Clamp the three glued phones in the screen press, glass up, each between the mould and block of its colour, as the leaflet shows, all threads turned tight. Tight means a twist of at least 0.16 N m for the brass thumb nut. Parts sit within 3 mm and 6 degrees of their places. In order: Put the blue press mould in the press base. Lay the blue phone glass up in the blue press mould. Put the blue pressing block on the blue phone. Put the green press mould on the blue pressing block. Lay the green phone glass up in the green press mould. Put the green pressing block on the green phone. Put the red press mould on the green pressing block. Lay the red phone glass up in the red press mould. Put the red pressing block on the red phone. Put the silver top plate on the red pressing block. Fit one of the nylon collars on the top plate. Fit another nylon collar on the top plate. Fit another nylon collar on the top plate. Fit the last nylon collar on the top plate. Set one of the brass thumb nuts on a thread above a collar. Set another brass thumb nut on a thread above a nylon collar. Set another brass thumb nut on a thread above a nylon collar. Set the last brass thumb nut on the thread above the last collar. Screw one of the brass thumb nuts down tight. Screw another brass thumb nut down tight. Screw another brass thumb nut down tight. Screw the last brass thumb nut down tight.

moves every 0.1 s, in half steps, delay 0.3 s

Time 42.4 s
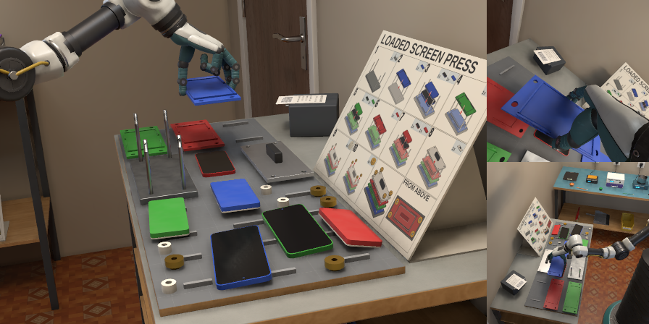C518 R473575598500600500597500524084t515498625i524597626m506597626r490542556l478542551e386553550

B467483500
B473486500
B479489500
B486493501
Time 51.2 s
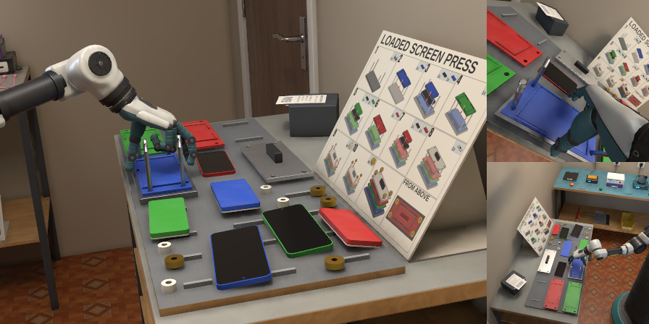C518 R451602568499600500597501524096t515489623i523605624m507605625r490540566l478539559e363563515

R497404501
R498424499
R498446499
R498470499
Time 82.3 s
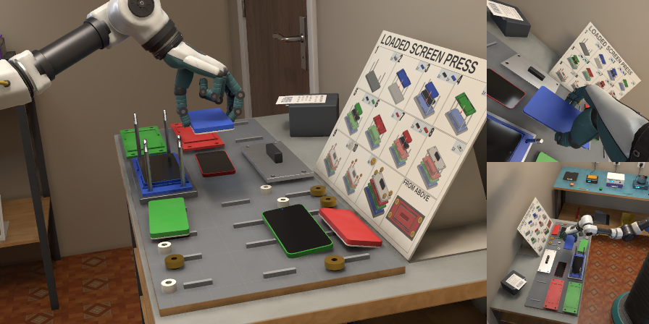C518 R476576545502600495598499520061t515509624i523585625m506585625r490542556l478541551e385552505

R423514562504496501500
R436540552504498501500
R455564536504498501500
R478576517
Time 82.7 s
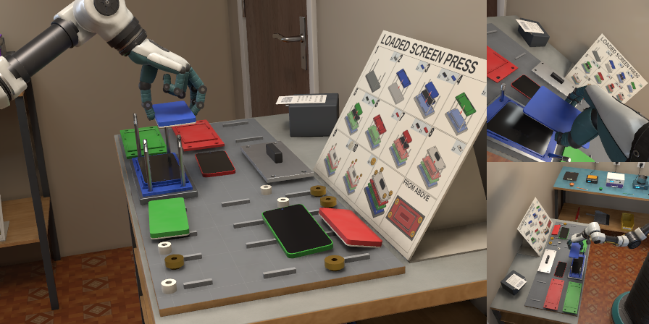C518 R459576560501600499597499523061t515509624i523585625m506585625r490542556l478541551e374557513

R494568504
R497548501
R498522499500500500500
R496508500
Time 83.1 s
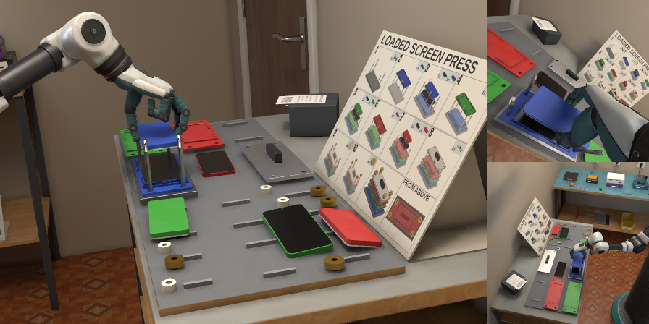C518 R451591566500600500597500524061t515509624i523585625m506585625r490542556l478541551e364562516

hold
hold
hold
hold
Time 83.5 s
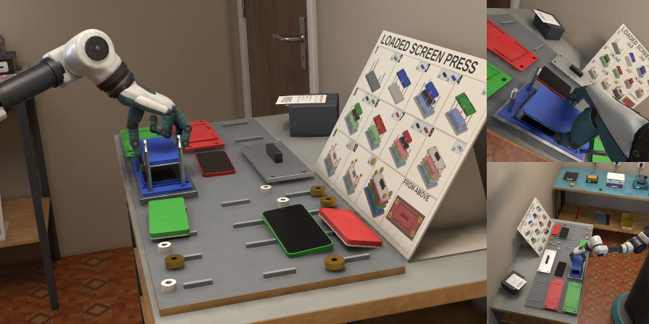C518 R451596566500600500597500524061t515509624i523585625m506585625r490542556l478541551e363563515

R498502499
R498512499
R496520500
R496524500
R496520500
R498512499
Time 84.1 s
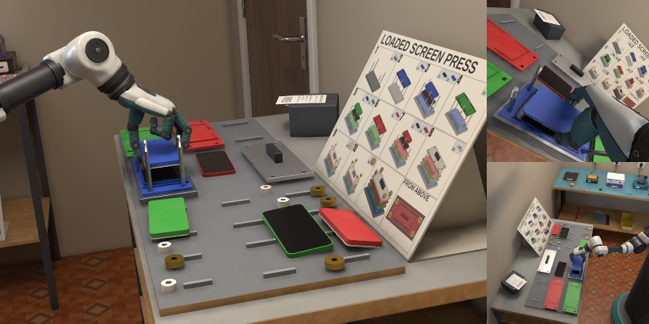C518 R451598566500600500597500524061t515509624i523585625m506585625r490542556l478541551e363563515

R498502499
hold
hold
R497496501
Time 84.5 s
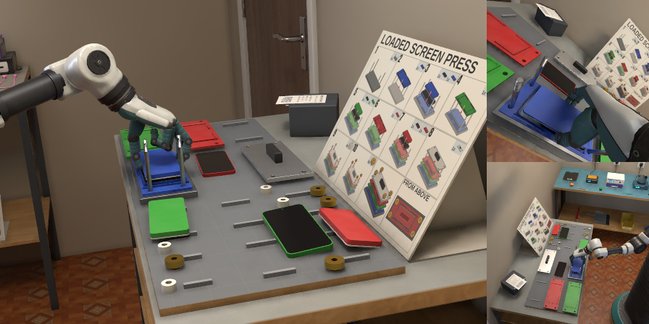C518 R451603566500600500597500524061t515509624i523585625m506585625r490542556l478541551e363564514

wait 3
Rt500508500i500496500m500496500
Rt500501500i500500501m500499500
Rt500498500i500502500m500502500
Rt500496500i500504500m500504500
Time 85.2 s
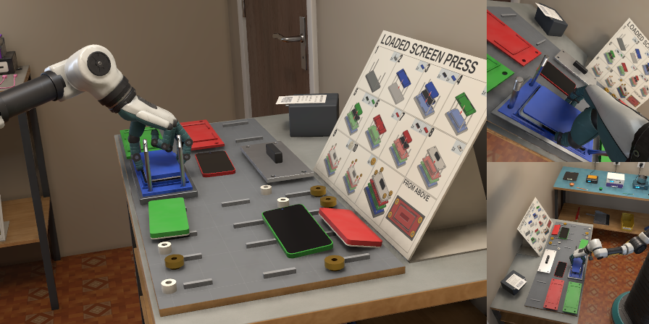C518 R451603566500600500597500524061t515509624i523585625m506585625r490542556l478541551e363564514

Rt500493500i500507500m500507500r500499502l500499501
Ri500505500m500505500r500497503l500499504
Rt500497500r500499506l500499503
Rr500500504l501499505
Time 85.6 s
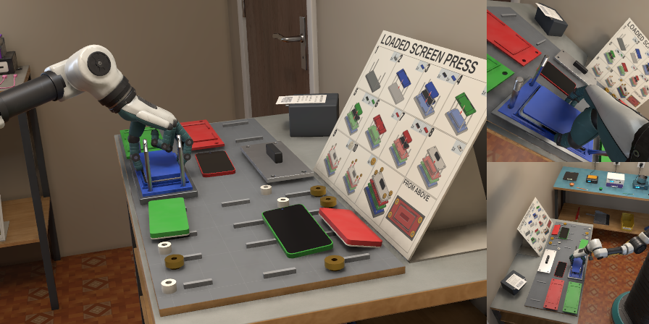C518 R451603566500600500597500524067t515506624i524588625m506588625r490542556l478541551e363564514

R498492499r500499503l501499504
R498486499r500500502l501499504
R497474501r500500502l500500502
R496460500r500500502
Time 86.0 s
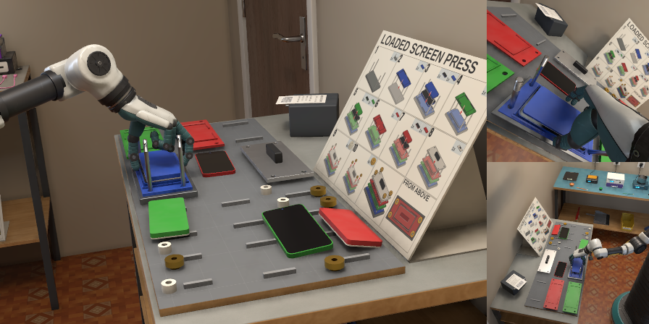C518 R451603566500600500597500524077t515501624i524593625m506592625r490540562l478540555e363564514

R496440500r500500502
R497422501
R497412501
R497414501
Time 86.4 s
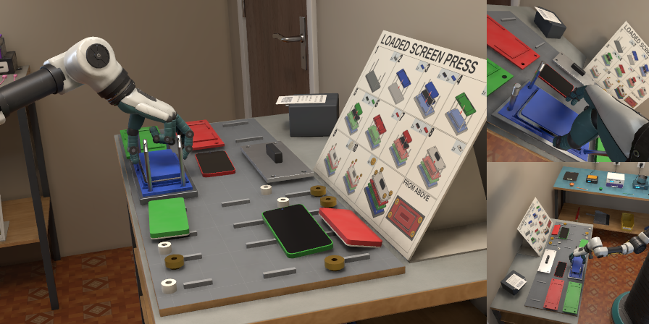C518 R451598566500600500597500524077t515501625i524593625m506592625r490540564l478539559e363564515

R496428500
R496450500
R496474499
R498488499
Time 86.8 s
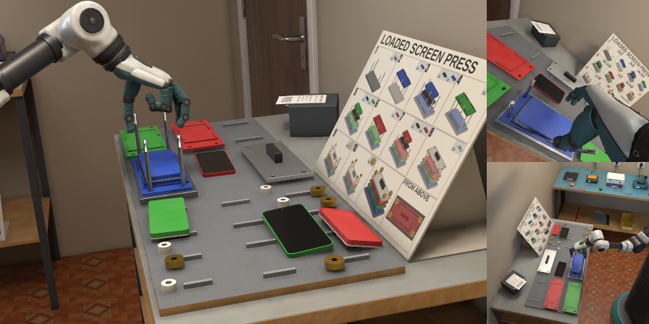C518 R451582566500600500597500524077t515501625i524593625m506592625r490540566l478539559e366560517

hold
R497496501
hold
hold
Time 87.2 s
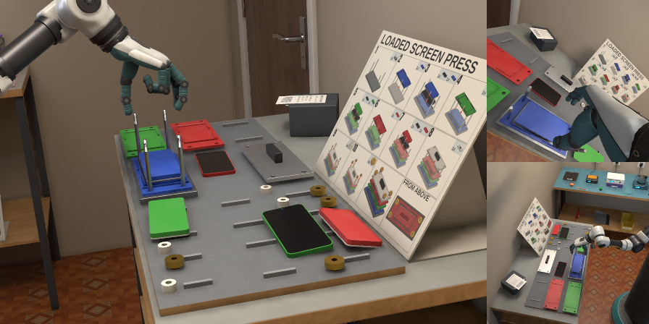C518 R451575566500600500597500524077t515501625i524593625m506592625r490540566l478539559e367559519

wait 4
R498498499
hold
hold
R496496500
B500500501
B503500509
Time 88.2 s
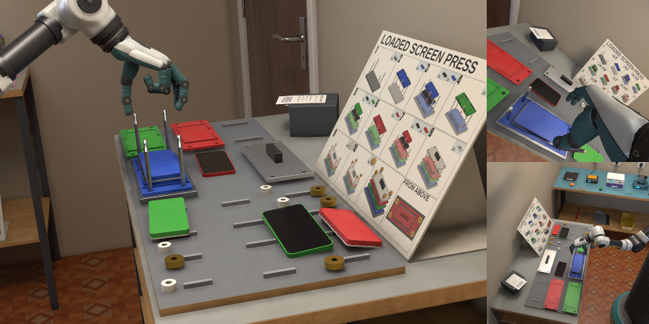C518 R451575566500600500597500524077t515501625i524593625m506592625r490540566l478539559e367559519

B508499524
B513498542
B518498555
B521498563
B522498566
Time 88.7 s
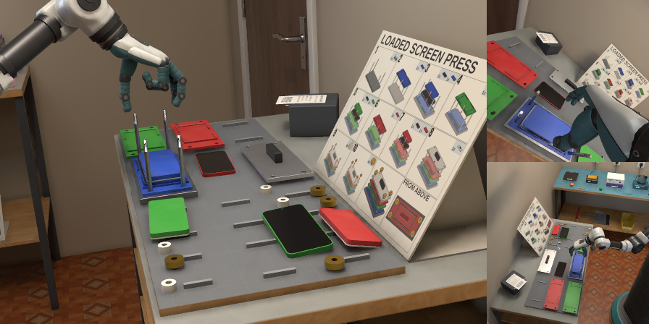C518 R449575575500600500596500529077t515501625i524593625m506592625r490540566l478539559e368559522

B520498564
B518499556
B514499543
B509499528
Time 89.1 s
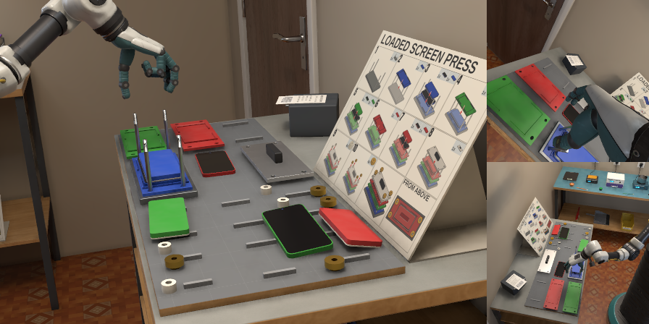C518 R442576609500600500589500546077t515501625i524593625m506592625r490540566l478539559e371559541

hold
hold
hold
hold
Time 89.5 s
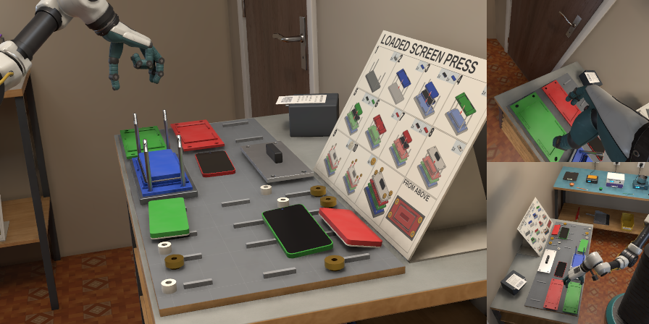C518 R433576629500600500583500556077t515501625i524593625m506592625r490540566l478539559e370559554

hold
Rt500499500i500501500m500502500
R497498501500504500500t500490499i500510500m500510500
R496496499500512500500
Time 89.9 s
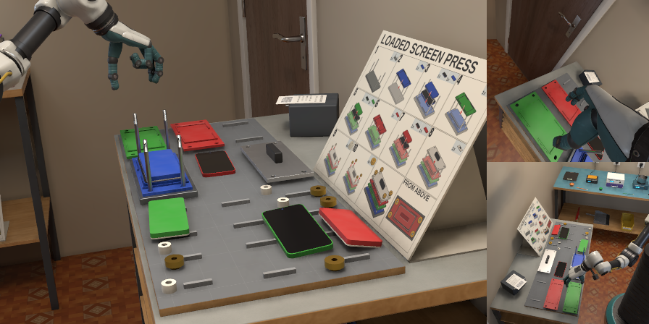C518 R433575628500600500583500556077t515501625i524593625m506592625r490540566l478539559e370559554

R496494499500522500500
R497498501501530498500t500498500
R499516504500538500500
R499536504500540500500
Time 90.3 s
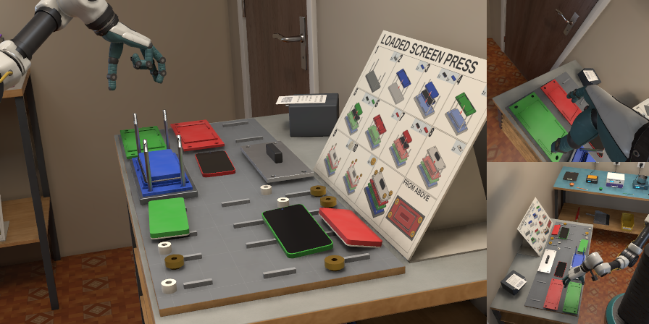C518 R433575628499600500586500551095t515492624i524603625m506602625r490540566l478539559e370558555

R499560502500528500500
R498582499498514499500
R496582499
R496572499
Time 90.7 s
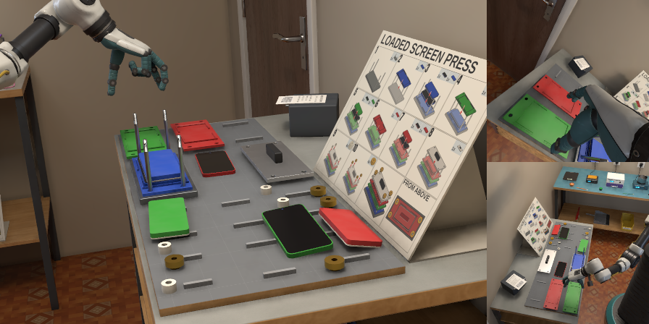C518 R433581629500600500596500527096t515491624i524603625m506602625r490540566l478539559e368556558

R498548499
R498528499
R498510499
hold
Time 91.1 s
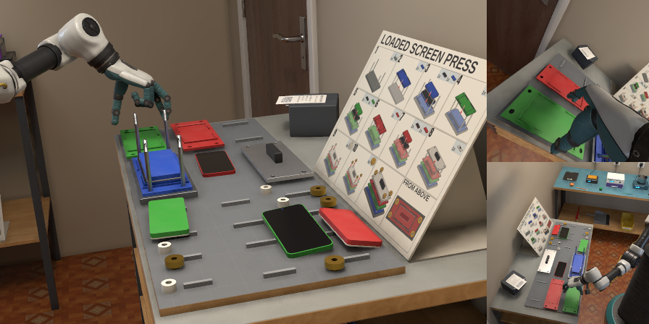C518 R433598629499600499597501524096t515491624i524603625m506602625r490540566l478539559e367559556

hold
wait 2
R496506499
R498518499503500499500
R497528501
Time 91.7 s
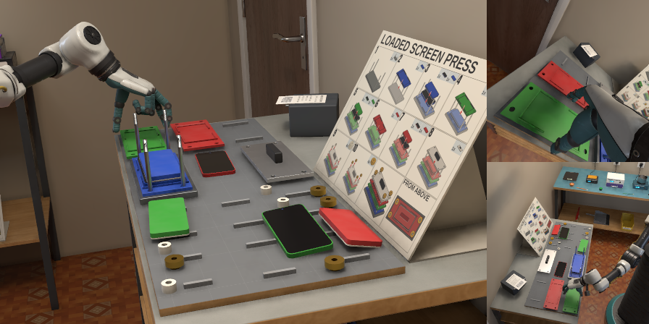C518 R433601629500600500597501524096t515491624i524603625m506602625r490540566l478539559e367559555

R497530501
R496526499
R496518499
R496508499
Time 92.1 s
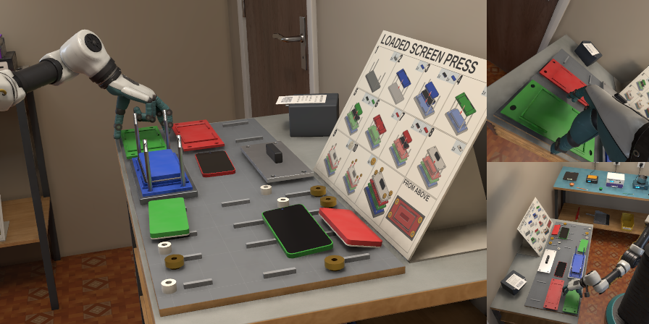C518 R433606629500600500597500524096t515491624i524603625m506602625r490540566l478539559e366560555

R498500499
hold
hold
hold
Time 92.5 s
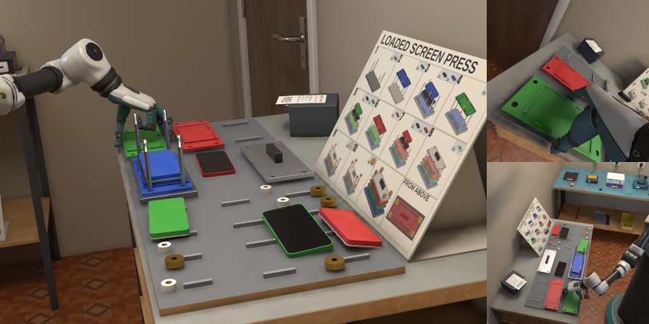C518 R433609629500600501597500524096t515491624i524603625m506602625r490540566l478539559e366560554

Rt500512500i500490500m500488500
hold
Rt500503500m500495500
Rt500513502i500499501m500495500r500501499
Rt500527502i499491503m500488500r500500497l501500497
Rt501539499i499485502m500483499r500500497
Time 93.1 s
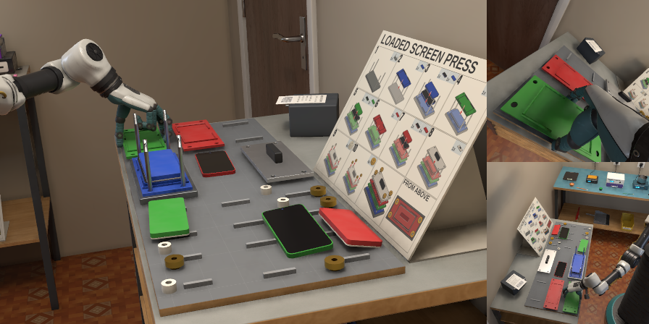C518 R433610629500600501597500524086t515496624i524596625m506596625r490540566l478539559e367560554

Rt501537499i499483502m500481499r500500497
Ri499482502m500480499r500500497l501501498
Rl501501498
Rt502537498r500500497l500500498
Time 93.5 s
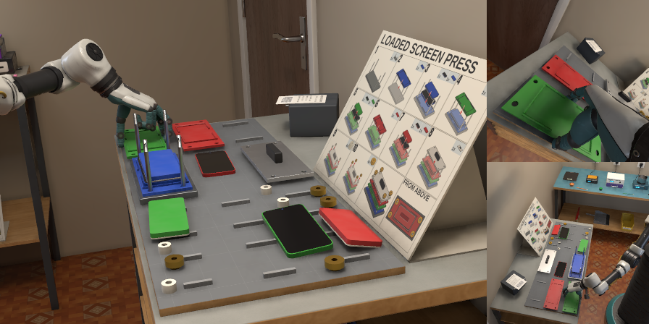C518 R433610629500600501597500524085t515498625i524598626m506597625r490540563l479539557e367560554

Rl500500498
R496490499r500501497l500500498
R496480499
R498458499l500501498
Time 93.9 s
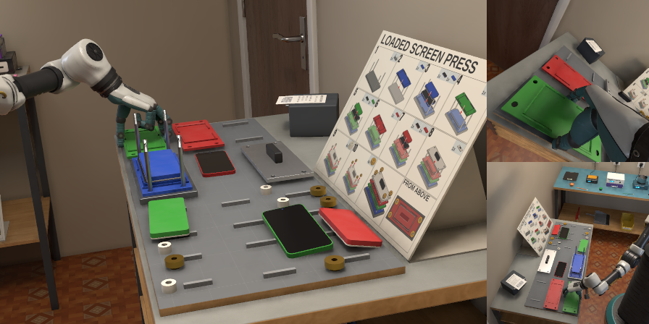C518 R433610629500600501597500524084t515498625i524597626m506597625r490540559l479540554e367560554

R497434501
R498414499r500501499
R499398497
R504396484
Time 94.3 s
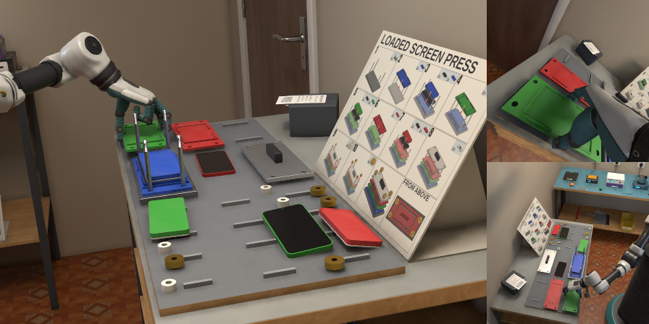C518 R433604629500600501597500524084t515498625i524597626m506597625r490541557l478541552e366560554

R513404462r499502499l500501500
R522432434
R531462413
R537484403
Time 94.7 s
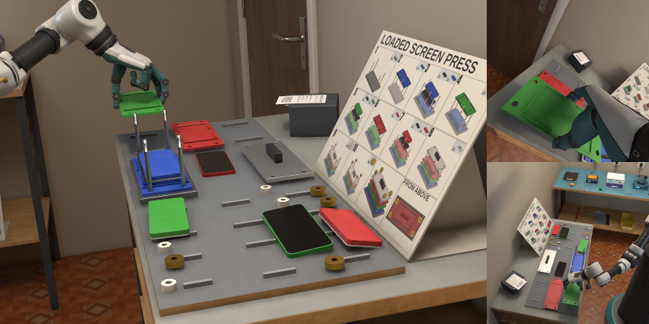C518 R434584627500600501597500524084t515498625i524597626m506597625r490542556l478541551e367558556

R538492401
R537494403
R536496400
R536496400
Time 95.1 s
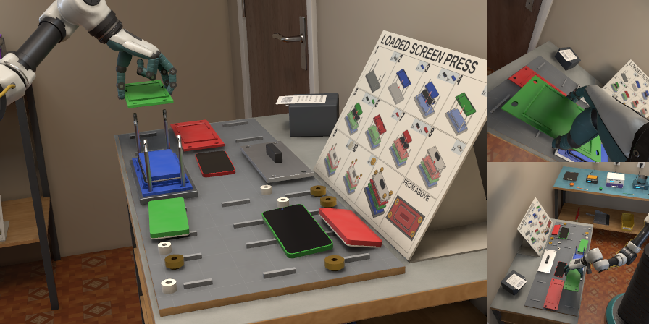C518 R442578609500600501597500524084t515498625i524597626m506597625r490543556l478542551e373564547

R538496401
R536496405
R533496412
R524494430500498500500
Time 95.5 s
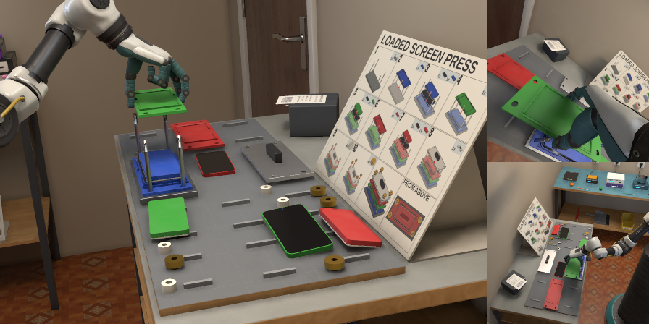C518 R450578588500600501597500524084t515498625i524597626m506597625r490543556l478542551e384569527

R514494454
R506494474
hold
hold
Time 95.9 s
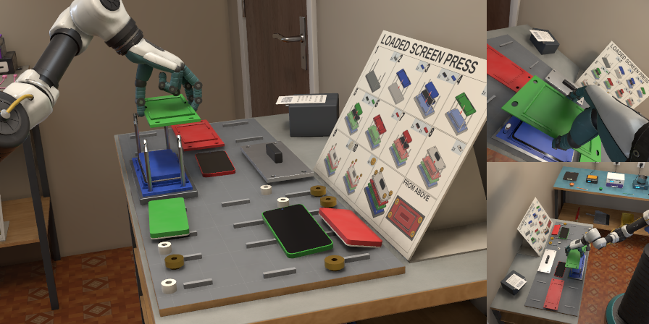C518 R457578571500600501597500525084t515498625i524597626m506597625r490543556l478542551e397565502

hold
hold
hold
hold
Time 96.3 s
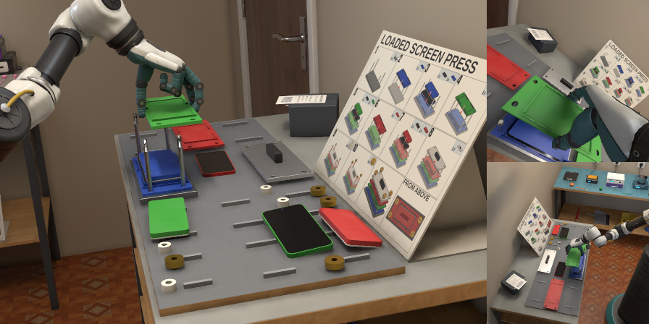C518 R458578569500600501597500525084t515498625i524597626m506597625r490543556l478542551e400562496

hold
R490498498
R480500496
R469504492
R463508491
R473512493
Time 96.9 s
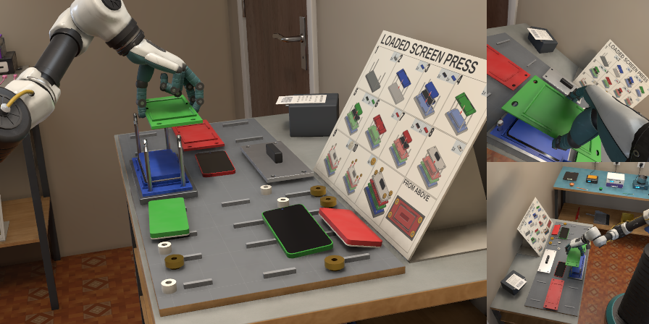C518 R457578569500600501597500524084t515498625i524597626m506597625r490543556l478542551e400562496

R486512498
R496506500
hold
R499496502500502500500
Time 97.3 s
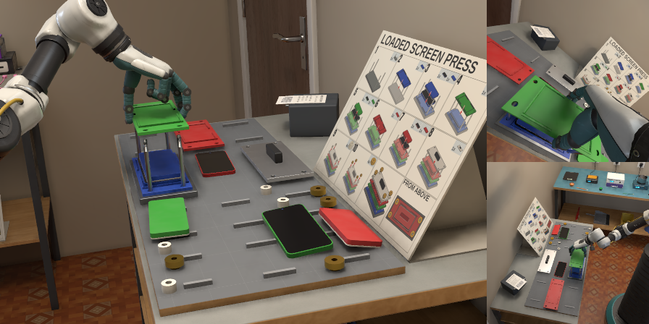C518 R451580567500600501597500524084t515498625i524597626m506597625r490543556l478542551e396565494

R497496501
hold
hold
hold
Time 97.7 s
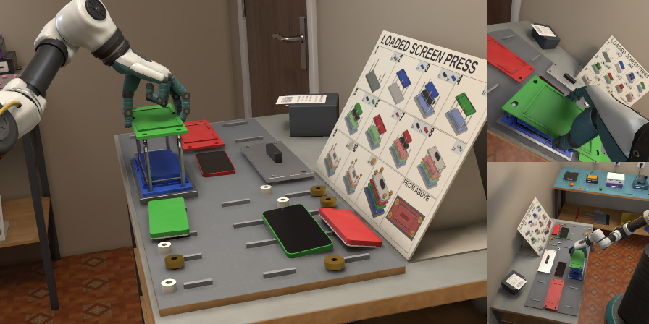C518 R451581567500600501597500524084t515498625i524597626m506597625r490543556l478542551e395565494

R497502501
R497506503500498500500
R497510503
R497508501
hold
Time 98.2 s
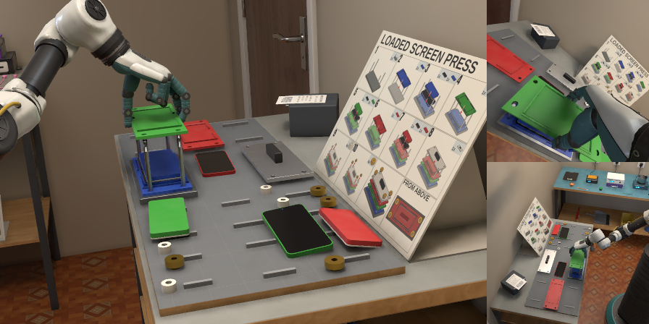C518 R451582567500600501597500524084t515498625i524597626m506597625r490543556l478542551e395566494

R497498501
hold
hold
hold
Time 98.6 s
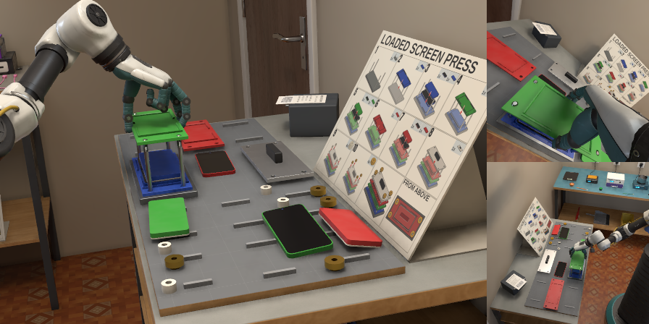C518 R451584567500600501597500524084t515498625i524597626m506597625r490543556l478542551e394566493

hold
hold
R499496502
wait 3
R497500501
R499506502
R499514502
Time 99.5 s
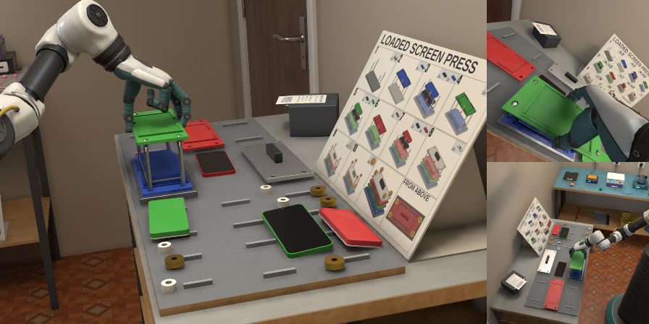C518 R451584567500600501597500524084t515498625i524597626m506597625r490543556l478542551e394566494

R499522502
R497522501
R497518501
R497514501
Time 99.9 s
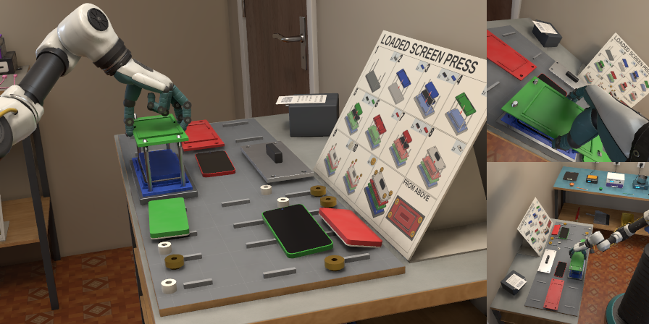C518 R451587568500600501597500524084t515498625i523597626m506597625r490543556l478542551e393567494

hold
Rt501536499
hold
hold
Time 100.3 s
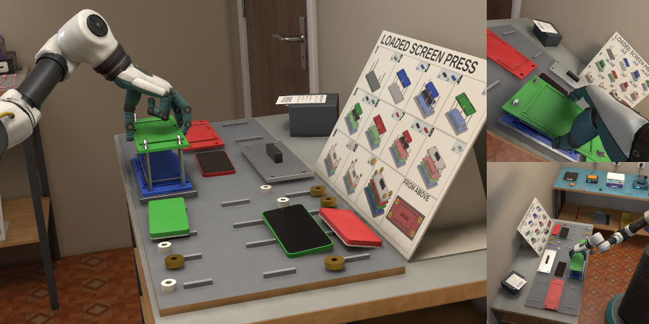C518 R451588568501600502597499524084t515498625i523597626m506597625r490543556l478542551e392568494

R499506502
R497500501499500502500
R498500499
R499500497
R498500499
R500500500
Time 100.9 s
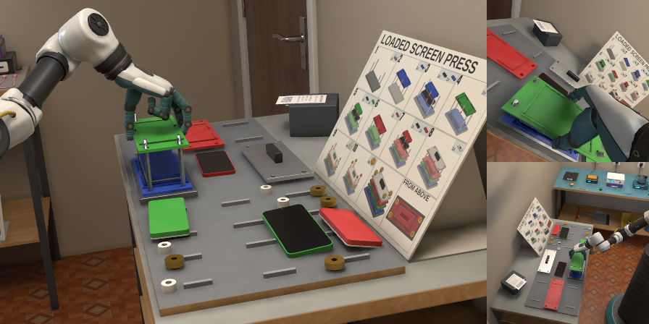C518 R451588568500600502597500524084t515498625i523597626m506597625r490543556l478542551e392568494

R499500502
R499500504
R498500506
R498500506
hold
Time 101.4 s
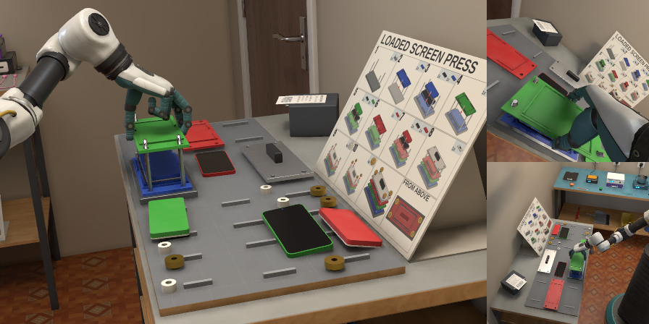C518 R451588567500600502597500524084t515497625i524597626m506596625r490543556l478542551e393567493

R496500505
hold
R495500502
R496500500
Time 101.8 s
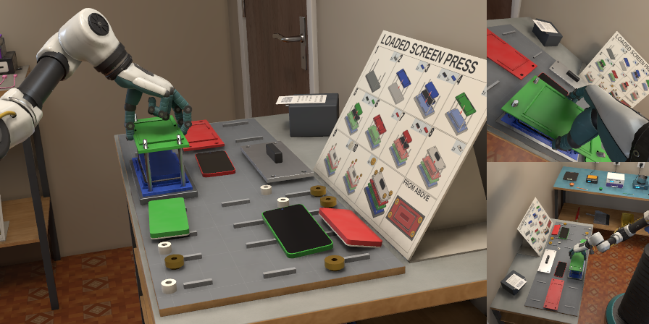C518 R451588568500600501597500524084t515497625i523596626m506596625r490543556l478542551e392568494

hold
R498500499
hold
hold
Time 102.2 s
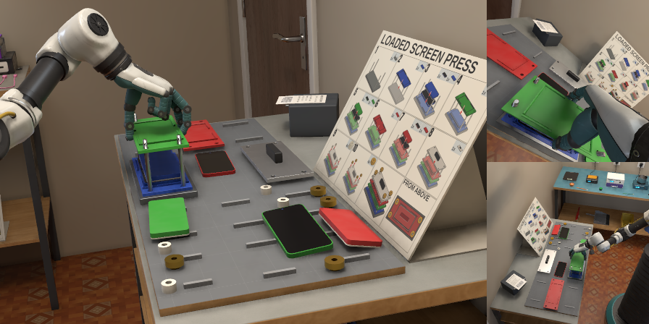C518 R451588568500600501597500524084t514497625i523597626m506596625r490543556l478542551e392568494

R499502502
hold
hold
hold
hold
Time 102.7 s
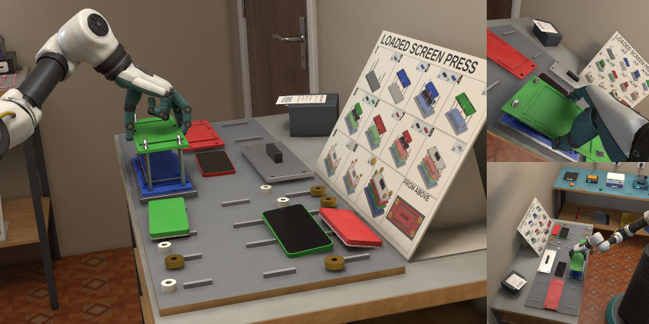C518 R451588568500600502597499524084t515497625i523596626m506596625r490543556l478542551e392568493

hold
R499512502
R499524502
R497532501
R497538501499502504500
R501520503t502537498i500482501m499485499
hold
